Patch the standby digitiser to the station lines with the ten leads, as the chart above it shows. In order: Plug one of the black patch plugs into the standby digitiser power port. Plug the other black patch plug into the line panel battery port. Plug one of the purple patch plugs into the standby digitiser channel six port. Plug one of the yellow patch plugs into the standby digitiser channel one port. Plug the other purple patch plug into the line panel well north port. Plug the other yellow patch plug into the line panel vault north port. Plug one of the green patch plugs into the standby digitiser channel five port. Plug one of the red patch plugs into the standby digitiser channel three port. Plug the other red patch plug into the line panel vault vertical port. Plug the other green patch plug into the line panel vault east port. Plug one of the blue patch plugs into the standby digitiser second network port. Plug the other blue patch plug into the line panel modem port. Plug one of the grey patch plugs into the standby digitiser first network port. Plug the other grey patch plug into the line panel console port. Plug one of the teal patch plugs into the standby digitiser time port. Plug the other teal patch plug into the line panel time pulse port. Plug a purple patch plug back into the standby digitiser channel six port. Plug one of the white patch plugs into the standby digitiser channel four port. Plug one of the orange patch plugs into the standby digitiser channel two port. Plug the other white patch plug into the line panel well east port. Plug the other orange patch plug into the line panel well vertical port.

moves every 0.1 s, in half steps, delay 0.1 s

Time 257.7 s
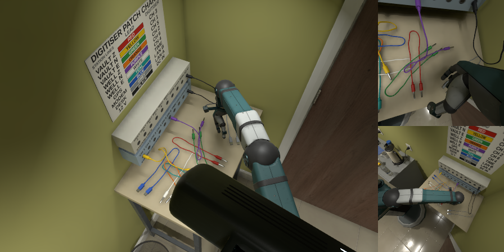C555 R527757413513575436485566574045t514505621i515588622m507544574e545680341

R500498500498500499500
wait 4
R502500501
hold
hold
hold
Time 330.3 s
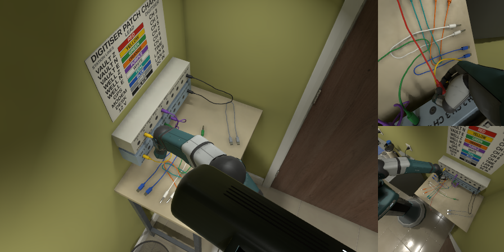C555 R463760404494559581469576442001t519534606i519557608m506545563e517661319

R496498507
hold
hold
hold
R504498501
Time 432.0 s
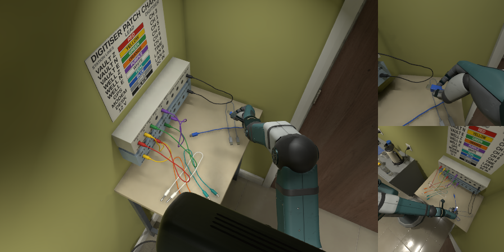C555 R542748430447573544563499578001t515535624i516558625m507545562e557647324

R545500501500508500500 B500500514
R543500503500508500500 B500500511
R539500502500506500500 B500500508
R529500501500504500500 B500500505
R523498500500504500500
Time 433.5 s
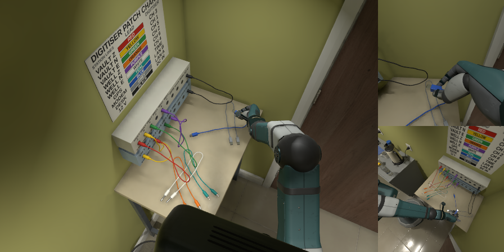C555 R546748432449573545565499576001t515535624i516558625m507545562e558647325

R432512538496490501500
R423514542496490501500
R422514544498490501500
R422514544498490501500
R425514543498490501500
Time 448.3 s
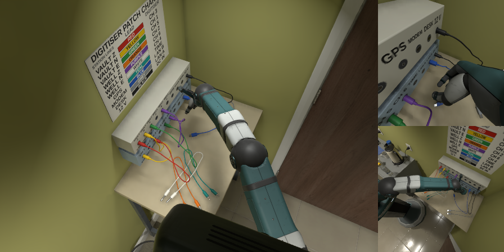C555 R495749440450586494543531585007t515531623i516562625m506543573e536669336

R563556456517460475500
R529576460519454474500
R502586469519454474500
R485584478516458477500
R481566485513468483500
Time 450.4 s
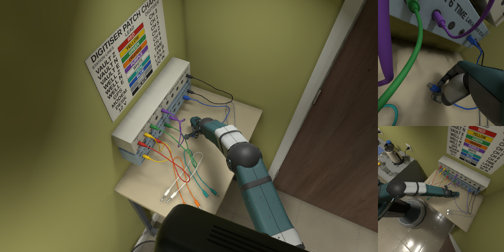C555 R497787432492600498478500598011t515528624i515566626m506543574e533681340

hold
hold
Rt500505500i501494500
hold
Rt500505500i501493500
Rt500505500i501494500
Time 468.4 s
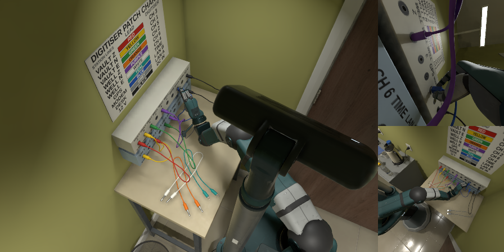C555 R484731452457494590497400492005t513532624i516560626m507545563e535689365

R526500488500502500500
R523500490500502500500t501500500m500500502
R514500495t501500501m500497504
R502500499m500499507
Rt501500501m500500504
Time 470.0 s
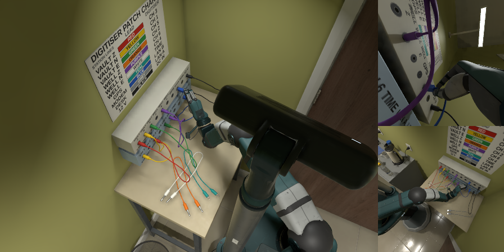C555 R489731451458494591497400492000t515538625i516557626m506544574e537687366

R483500508t502515496i502489496m500500498
R483502508500498500500t502511498i501494497m500500497
R486500507t502510497i501493497
Rt503510497i502491497m500500498
Rt503511497i502490497m500500498
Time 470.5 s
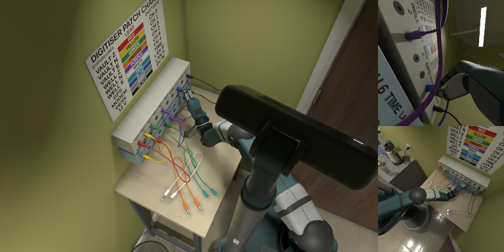C555 R487731452458494590497400492000t513539624i516557626m506544572e536688365

Rt503512496i502489496
Rt503513496i502488496m500500498
R489500503
R496498501t503507497i501493497m500499500
R501498498t503496499i500502499m500500502
R501498498500500500500t502489500i499508500
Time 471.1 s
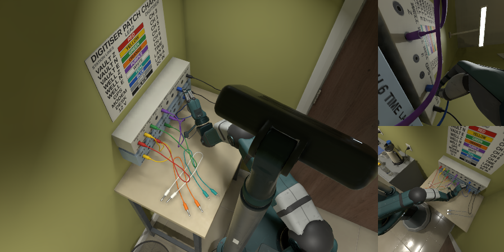C555 R487731451458494590497400492000t513539624i516557625m506544570e536688365

R501498496t502489500i499509500m500500502
R505498489t501490501i499508501m500500502
R511500480t501496500i500503500m500500502
R521502466m500500502
R532502457500502500500t500501500
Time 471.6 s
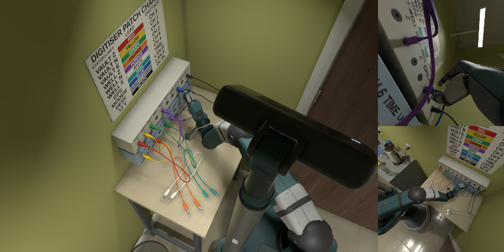C555 R489731448457494590497400492013t515527624i515565625m506544573e536686365

R533502453
R530502456
R517500475
R506500493
hold
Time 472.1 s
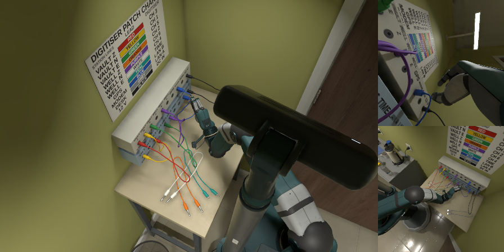C555 R496732438458494591497400492012t515528624i515565625m506544574e538681364

hold
R520500493492506492500t500498500i500503500
R547500487482512481500
R575500480471520470500
R600504474461524459500
R606514472455526449500
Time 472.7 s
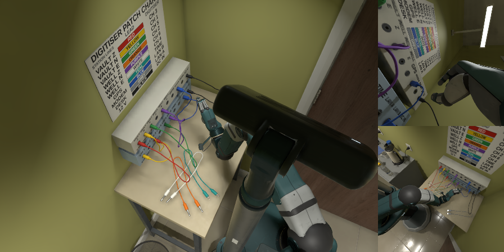C555 R509733435470516594480403510015t515526624i516568625m506544574e546663360

R606524472452526440500
R596538473451520434500
R585552475453514428500
R574566478456504424500
R563576479459496427500
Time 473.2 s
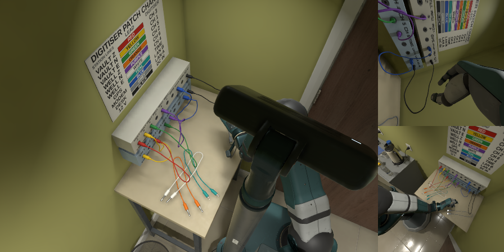C555 R534743428508558581439438550015t515526624i516568625m506544574e558644348

R554584483461490436500
R545586487466488448500
R530588489476490467500
R516584494486494482500
R509566498492498492500
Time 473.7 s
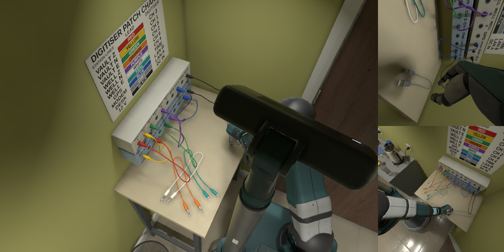C555 R548767423537568564416495554015t515526624i516568625m506544574e561645351

R504544499497500497500
R501520498
hold
R498500499
hold
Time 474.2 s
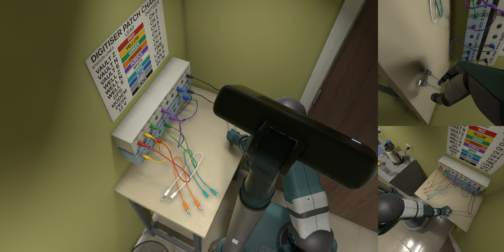C555 R549777422539568562415500553015t515526624i516568625m506544574e560653357

R499504502
R498518516493504504500
R497534528487510509500
R499534520
R498528506
R498522499500500500500
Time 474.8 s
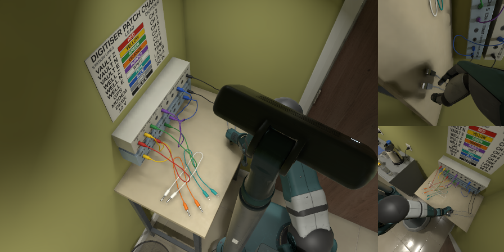C555 R549784426539573556418500557015t515526624i516568625m506544574e559658361

R499520498
R498514491507494496500
R496506484515488489500
R497504479520488489500
R497504481519488490500
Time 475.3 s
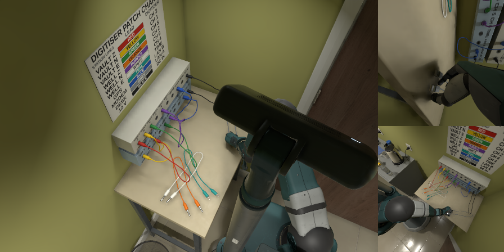C555 R548788425539569561415500553015t515526624i516568625m506544574e558662363

R499502489510492492500
R501502496503498497500i499499500
hold
hold
Rt500505500i501494500
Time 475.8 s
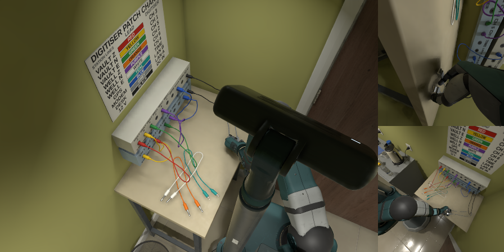C555 R548788422539561569413500549015t515526624i515569625m506544574e557665365

hold
Rt500505500
Rt500504500i501494500
Rt500504500i501494500
Rt500504500i501494500
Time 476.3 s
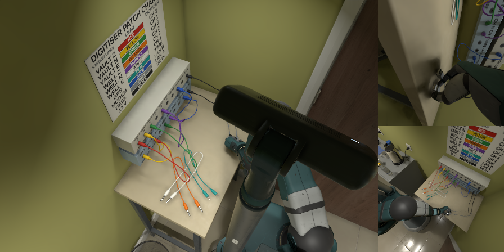C555 R548788422539561569413500549008t515531624i515565626m506544574e557665365

Rt500505500i501492500
Rt500502499i501495498
Rt500506498i501491497m500500498
Rt501510496i502488495m500500497
hold
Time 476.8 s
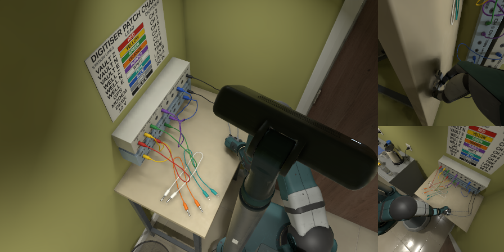C555 R548788422539561569413500549004t515533625i515560626m506544574e557665365

Rt501510497m500500497
Rm500500497
Rm500500497
Rm500500497
R500500500498502501500
R499498502485508509500m500500497
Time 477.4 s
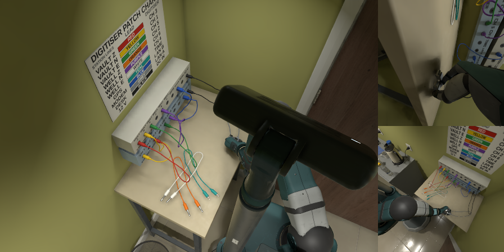C555 R548788422539561569413500549002t516535624i516560625m506544568e557665365

R499498504473516518500
R501496504470522521500t500508498i501491498m500500497
R501496504467524523500t501505499i501494499m500500497
R498496506471526524500t501504499i501495499m500500499
R499498504475528525500m500500501
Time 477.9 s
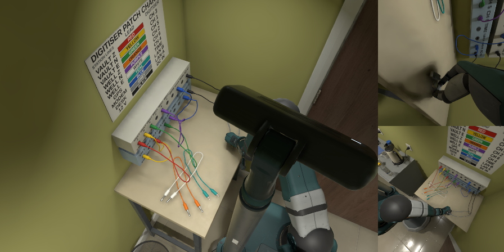C555 R548788422536580547421499562003t515534624i516560626m506545564e559658361

R500500506475530525500t501506498i501494498
R501500504475532525500t501508498i501493498
R501502504481534524500i501492497m500500499
R501502504485534525500t502510497i502491497
R503502503485536525500t502511497i502490497m500500498
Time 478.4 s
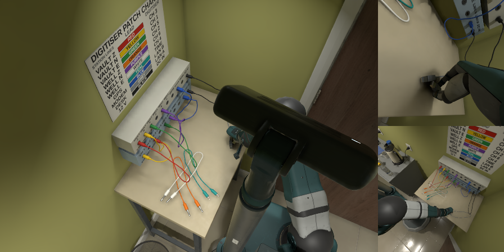C555 R547787423525595518443499582003t515534624i516559625m506545565e561655359

R503502503485538525500
R504504501489538526500
R504504501493538525500i501490497
R504504501495538526500
R504504499495538526500
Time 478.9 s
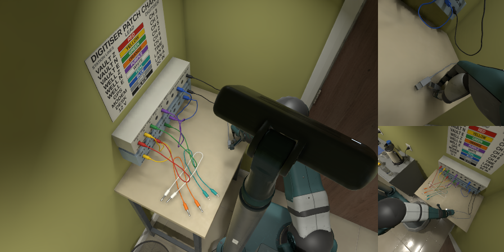C555 R547787423504600502476499597002t514535624i516559626m507545563e563654359

R504504499497538526500
R504504499501538527500
R505506497503536528500
R503506495503536528500t504510497
R503506495505534530500
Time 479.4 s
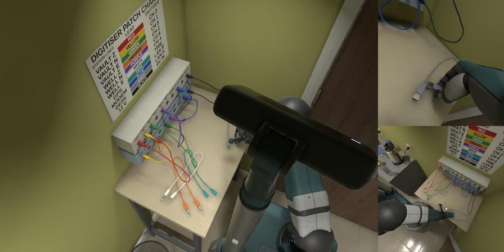C555 R547787423479598503511499599002t514535624i516560626m507545563e564655360

R503508495509534529500
R503508495511532530500
R502508494512530532500
R502510492514528533500
R502510492519526532500
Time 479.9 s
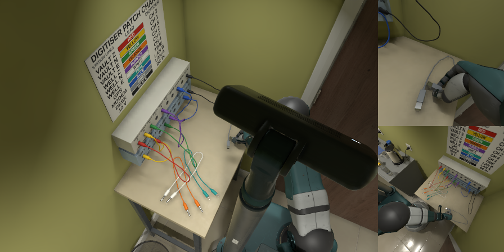C555 R547787422455587521542499591002t517535624i516560626m507545563e565658362

R502510492519524532500
R500512492520522534500
R500512494523518533500t500509497
R500512494525516531500
R499512496526514534500
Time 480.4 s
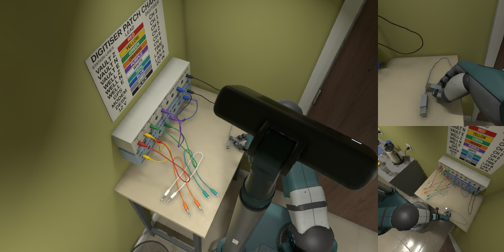C555 R547788421438561549562499579002t517535624i516559626m507545563e564673370

R500512494525512531500
R499510496515506521500
R499506498t500509497i502488496m500501500
R499504498502500501500
hold
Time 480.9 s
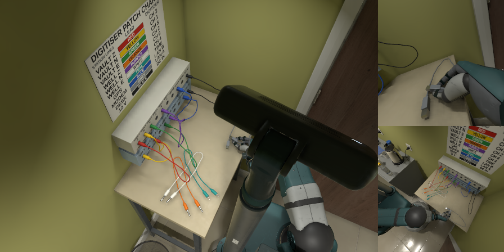C555 R547789421432540561567500574001t516536624i516559626m506545563e563682373

hold
hold
hold
hold
hold
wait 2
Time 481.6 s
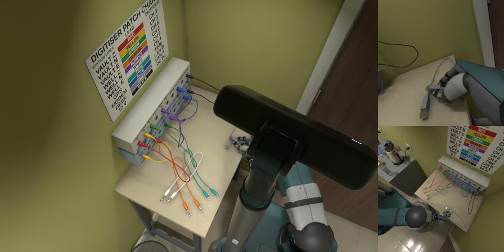C555 R547789421432540561567500574001t517536624i516559625m506545563e563682373

hold
hold
hold
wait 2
R500500500
hold
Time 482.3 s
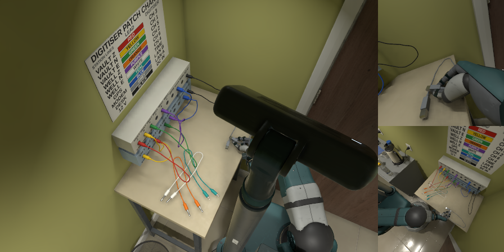C555 R547789421432541561567500574000t516536624i517557625m506545563e563682373

hold
hold
R500500500500500500500
hold
hold
